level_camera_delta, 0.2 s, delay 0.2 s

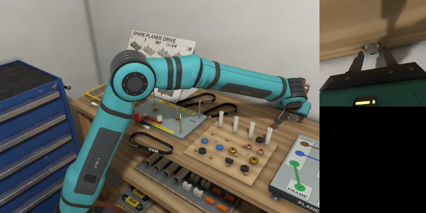R 527 586 874, 43 74 51, -76 0 65, 54. Camera 612, -2 51 86, 100 5 0

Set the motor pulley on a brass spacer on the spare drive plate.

R500500500500500500464
